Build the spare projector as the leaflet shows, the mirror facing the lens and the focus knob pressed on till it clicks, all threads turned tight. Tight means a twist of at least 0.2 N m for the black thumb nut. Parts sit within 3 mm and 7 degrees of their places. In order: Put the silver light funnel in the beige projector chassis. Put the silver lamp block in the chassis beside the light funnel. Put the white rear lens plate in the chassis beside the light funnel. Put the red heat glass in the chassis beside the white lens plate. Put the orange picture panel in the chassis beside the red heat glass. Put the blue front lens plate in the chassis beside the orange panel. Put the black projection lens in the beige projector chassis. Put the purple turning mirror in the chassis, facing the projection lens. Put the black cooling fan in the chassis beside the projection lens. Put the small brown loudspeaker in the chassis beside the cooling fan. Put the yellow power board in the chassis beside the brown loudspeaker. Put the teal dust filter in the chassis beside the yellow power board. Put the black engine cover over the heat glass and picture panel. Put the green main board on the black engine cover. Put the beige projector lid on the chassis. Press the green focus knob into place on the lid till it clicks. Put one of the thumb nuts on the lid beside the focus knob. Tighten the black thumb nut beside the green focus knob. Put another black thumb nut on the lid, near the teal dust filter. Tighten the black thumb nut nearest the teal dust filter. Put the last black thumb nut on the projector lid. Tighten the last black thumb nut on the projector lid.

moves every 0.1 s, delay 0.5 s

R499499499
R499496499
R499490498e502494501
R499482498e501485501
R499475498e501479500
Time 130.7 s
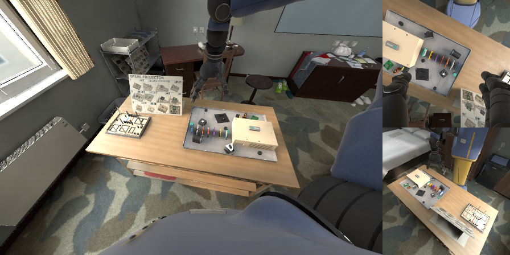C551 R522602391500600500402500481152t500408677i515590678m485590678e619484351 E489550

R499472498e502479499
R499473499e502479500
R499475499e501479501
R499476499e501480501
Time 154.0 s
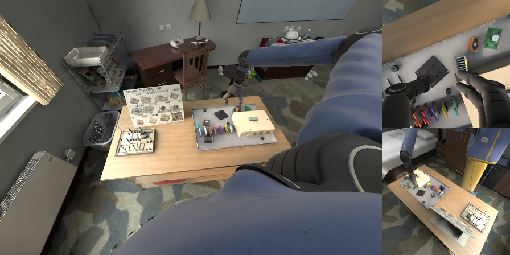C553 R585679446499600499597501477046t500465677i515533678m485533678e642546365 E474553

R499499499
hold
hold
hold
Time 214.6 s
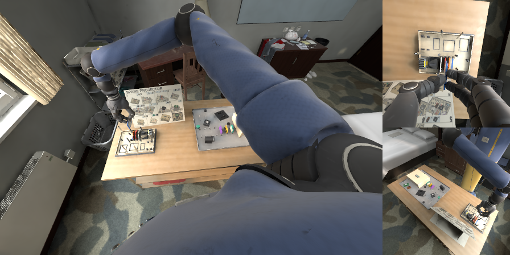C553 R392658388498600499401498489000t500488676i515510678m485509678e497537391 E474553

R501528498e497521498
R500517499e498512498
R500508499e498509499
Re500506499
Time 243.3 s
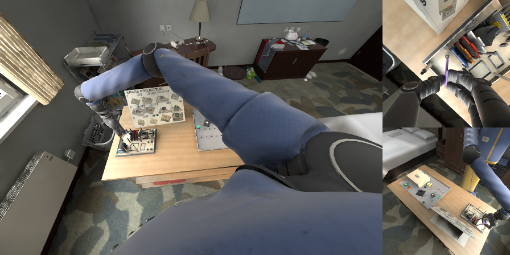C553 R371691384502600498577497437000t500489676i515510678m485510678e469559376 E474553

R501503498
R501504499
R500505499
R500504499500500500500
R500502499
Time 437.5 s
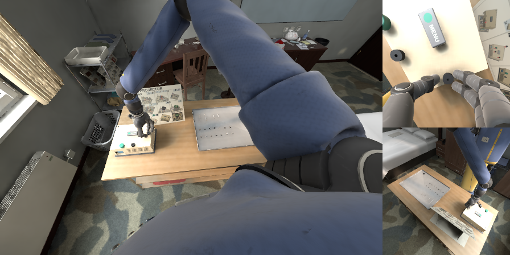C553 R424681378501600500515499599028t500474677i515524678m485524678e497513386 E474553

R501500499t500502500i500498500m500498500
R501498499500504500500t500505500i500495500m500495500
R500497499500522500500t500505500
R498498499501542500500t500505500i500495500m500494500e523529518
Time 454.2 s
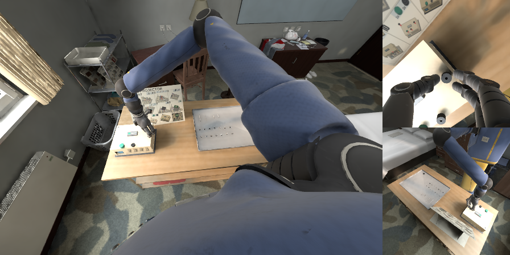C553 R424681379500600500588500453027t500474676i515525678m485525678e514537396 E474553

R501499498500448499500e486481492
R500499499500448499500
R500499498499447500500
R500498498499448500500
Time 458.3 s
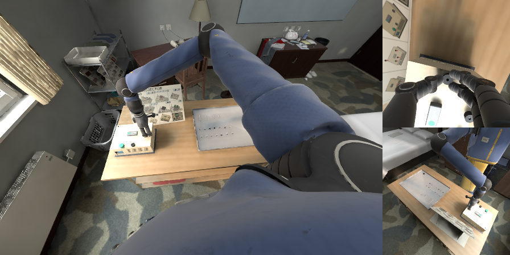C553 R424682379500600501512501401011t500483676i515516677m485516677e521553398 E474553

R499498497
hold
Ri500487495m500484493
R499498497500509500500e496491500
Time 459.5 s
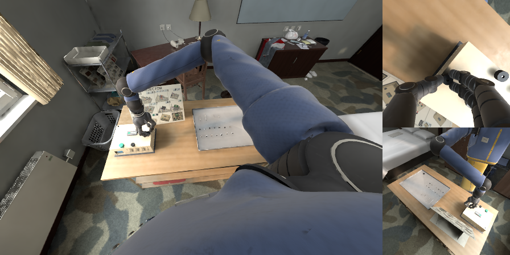C553 R425681379501600501416501446011t500483676i515515677m485518678e522555399 E474553

R498498498500501500500
R498498497500511500500
R498498497500526500500e502510500
R498498497500528501500
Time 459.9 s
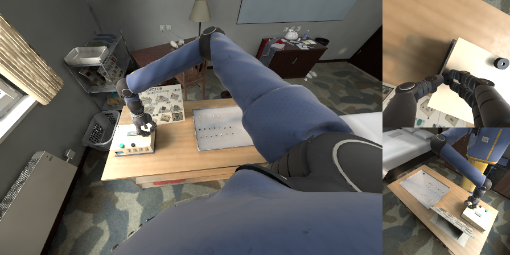C553 R425682379501600501411501455011t500483676i515515677m485518678e521553399 E474553

hold
R498498498500505500500
hold
Rt500520491i500490496
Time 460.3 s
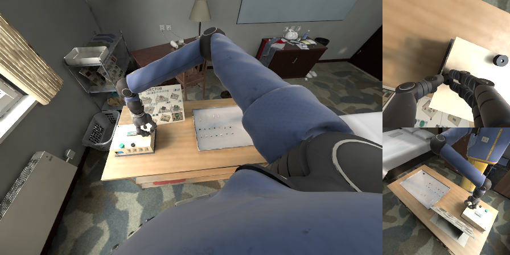C553 R425682379501600500406501465011t500483676i515515677m485518678e521554399 E474553

Rt500510496i500495498m500491497
Rt500499500i500501500m500500501
Rt500498500i500502500m500502500
Rt500498500i500503500m500503500
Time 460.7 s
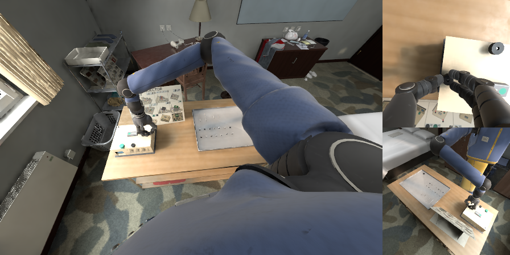C553 R425683379501600500401501483011t500483676i515514677m485519678e522557399 E474553

Rt500498499i500504500m500504499
Rt500492500i500512501m500508500
Rt500491500i500514501m500506500
Ri500511500
Rt500497500i500504500
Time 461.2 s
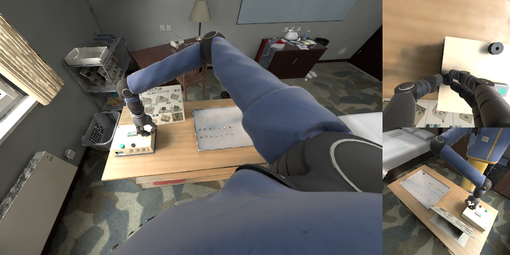C553 R425683379501600500401501484016t500480676i515515677m485520679e522557399 E474553

hold
R500495498i500499500
R500488498e499490500
R501478499e499472501
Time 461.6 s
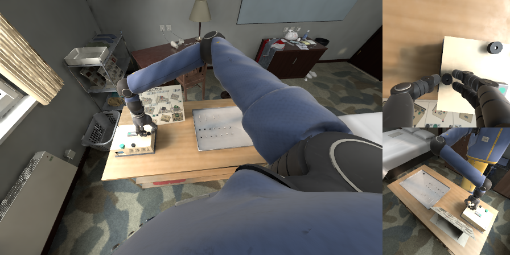C553 R425683379501600500401501484033t500472676i515527678m485527678e522558399 E474553

R503469499e502464501
R515474498
R531484500500499500500
R549499500500498500500
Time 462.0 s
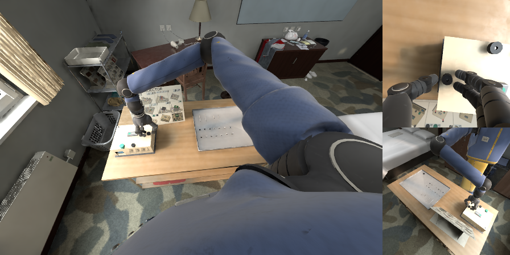C553 R425682379501600500401501484035t500470676i515529678m485528678e522556399 E474553

R560503501500497500500e554499505
R565505501e559499503
R566505499499498499500e563500501
R566505499499497499500e566504498
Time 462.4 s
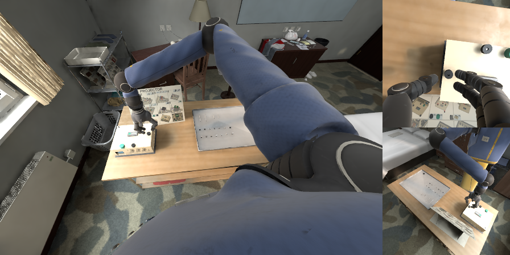C553 R429673379500600500401500484035t500470676i515529678m485528678e529546400 E474553

R566505500500497499500e567502495
R566506500500497499500e566504491
R566505500500497499500e567502488
R564506500e569509484
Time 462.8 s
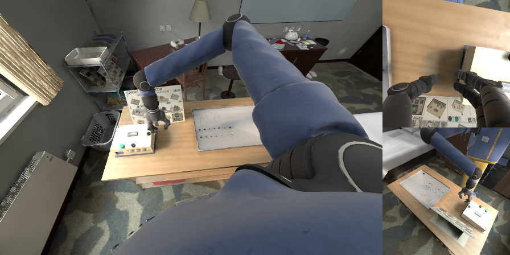C553 R454674379500600501402500481035t500470676i515529678m485528678e553545401 E474553

R559503500500498500500e565510481
R558507499500498499500e562511479
R560503501500497499500e563503474
R564507499500497499500e566505469
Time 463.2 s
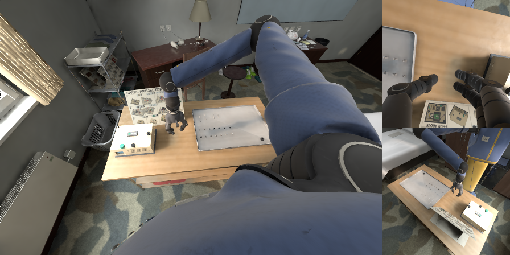C553 R481675379500600500403500476035t500470676i515529678m485528678e580545398 E474553

R567506499500498500500e570507463
R567503501500498500500e568503459
R567506500500497499500e564505454
R566505500500497499500e561505452
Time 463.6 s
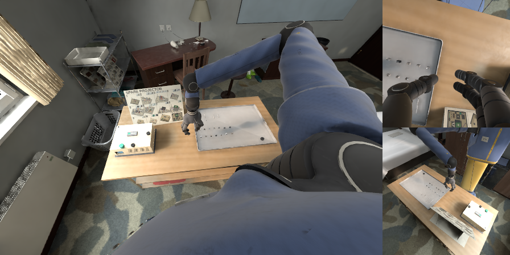C553 R503679380500600500404500474035t500470676i515529678m485528678e600549391 E474553

R566506500500498499500e557507448
R567505500500498499500e555506445
R567505500500497499500e552508442
R566505499e547508441
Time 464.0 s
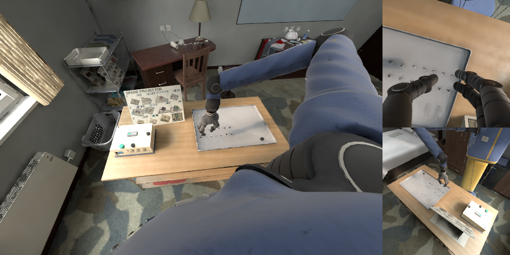C553 R530681380500600500405500470035t500470676i515529678m485528678e628550376 E474553

R566506499501498499500e541507441
R566505500501497499500e537506442
R567505500500497500500e532505443
R566505500500498500500e527507444
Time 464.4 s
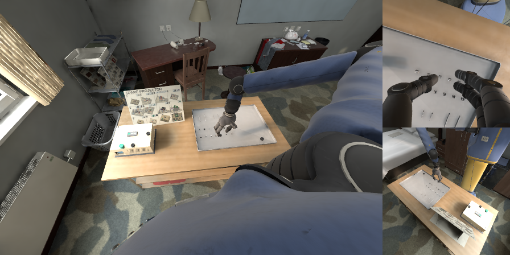C553 R558684381500600500406500466035t500470676i515529678m485528678e652552355 E474553

R566505500501498499500
R563505500501497499500
R558504499
R550503500500498499500e510504470
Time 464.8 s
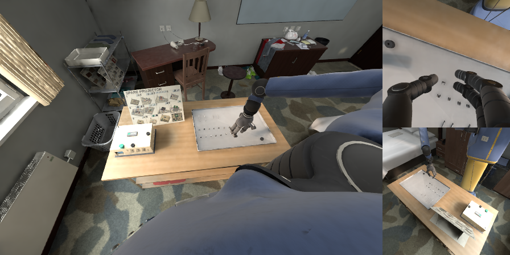C553 R589687381500600500408500462035t500470676i515529678m485528678e672555325 E474553

R540502500
R530501500
R520500499501499499500
R512500499
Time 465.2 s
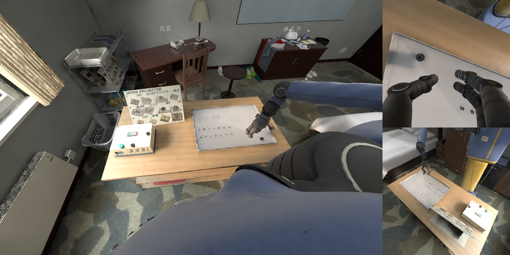C553 R613690381500600500409500459035t500470676i515529678m485528678e679557309 E474553

hold
hold
hold
hold
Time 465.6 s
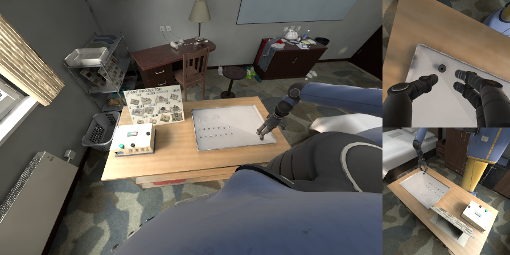C553 R631691382500600500410500457035t500470676i515529678m485528678e682558299 E474553

hold
hold
hold
R499498499
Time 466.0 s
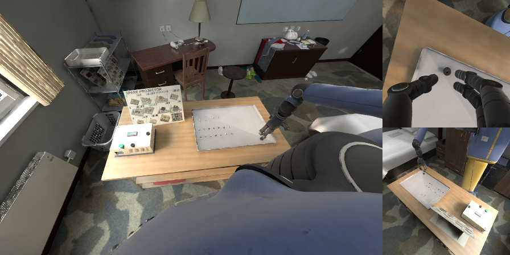C553 R634691382500600500410500456035t500470676i515529678m485528678e682558297 E474553

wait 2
R499503499500498500500t500501500i500499500m500499500
R499510499500494500500m500498500
R500519500500490500500t500505499i500496499m500495499
R500525500500488500500t500501500i500499500m500498500e496500514
R500525499500491501500m500501500
R499520499
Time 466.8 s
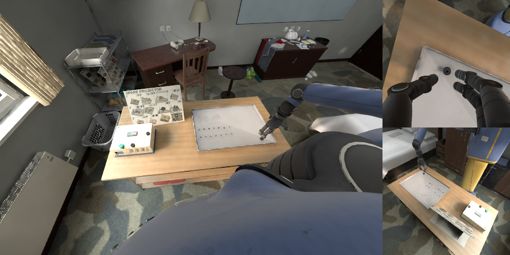C553 R634692382500600500410501455035t500470676i515529678m485528678e682558298 E474553

R500513498500499500500e496494514
R499507499
R499503498
R499500498501500500500
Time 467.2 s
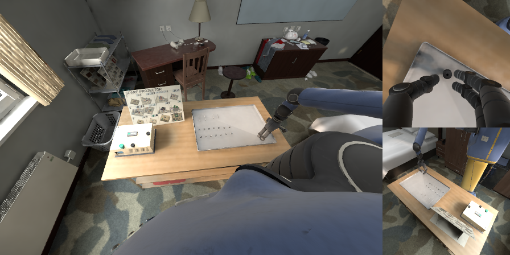C553 R634701382500600500417500444030t500473676i515526678m485525678e681558302 E474553

hold
hold
hold
Rt500504500i500496500m500495500
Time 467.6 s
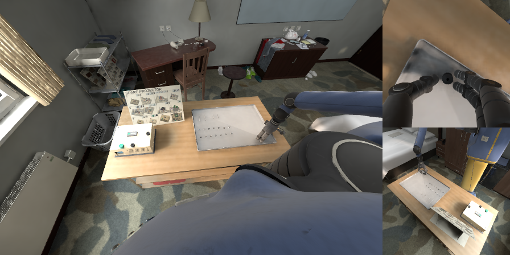C553 R634706382500600499418500442032t500472676i515527678m485527678e679556307 E474553

hold
Ri500496500
Rt500504500i500496500m500495500
Ri500496500m500495500
Rt500504500i500496500m500495500
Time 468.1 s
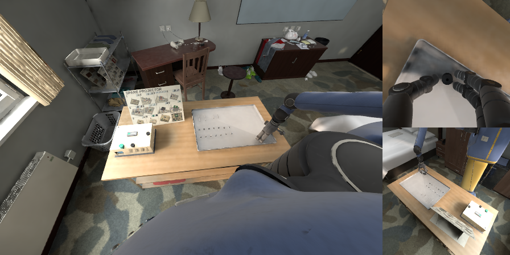C553 R634706382500600500418500442032t500472676i515527678m485527678e679556307 E474553

Rt500504501i500496501m500495500
Ri500496500m500495500
Rt500499500i500501500m500495500
Rt500504498i500496498m500497498
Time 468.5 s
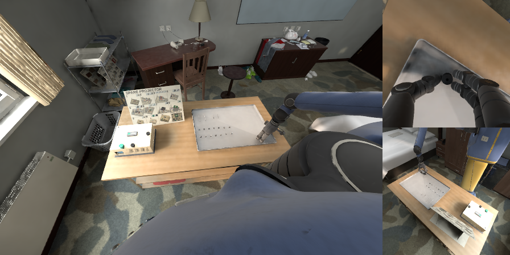C553 R634706382500600500418500442022t500477676i515522678m485522678e679556307 E474553

Rt500514494i500489496m500491496
Rt500523490i500483493m500485493
R500494499t500518493i500487496m500487495
R499488499t500515494i500488496
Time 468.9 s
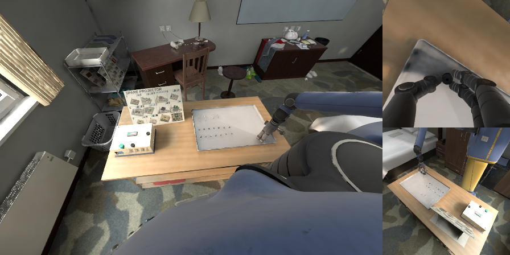C553 R634706382500600500418500442016t500480677i515519679m485517679e679556307 E474553

R496480499500499500500
R490474500500496500500t500515494i500487495
R477476500500490500500t500517493i500486495m500485494
R460484501500484500500t500519491i500484493m500484493
